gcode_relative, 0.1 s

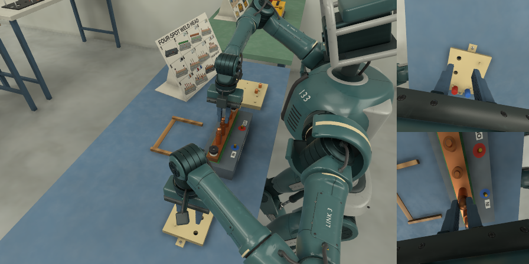R 353 25 146, 0 0 -100, -100 0 0, 15. L 329 402 121, 0 1 -100, 100 1 0, 35. Base. Camera 184 723 736, 26 -69 -68, -94 -35 -1

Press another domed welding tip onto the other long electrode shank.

T1 G91 G1 X0.1 Y-0.3 Z-2.9 A0.0 B0.0 C0.0 S0.0
